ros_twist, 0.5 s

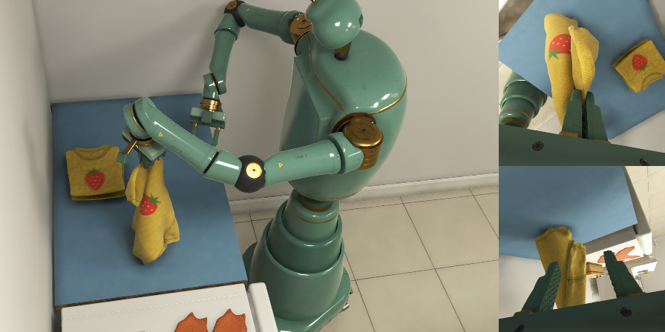R 387 -95 187, 28 71 -64, -93 36 1, 55. L 587 130 389, -3 -19 -98, 58 -80 14, 3. Base. Camera 676 1267 1620, -22 -65 -73, -97 21 10

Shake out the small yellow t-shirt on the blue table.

right_twist: {linear: {x: 0.000, y: 0.000, z: 0.000}, angular: {x: 0.00, y: 0.00, z: 0.00}}
right_gripper: {position: 0.055}
left_twist: {linear: {x: -0.099, y: 0.000, z: -0.031}, angular: {x: 0.00, y: 0.00, z: 0.00}}
left_gripper: {position: 0.000}
cmd_vel: {linear: {x: 0.000, y: 0.000}, angular: {z: 0.000}}
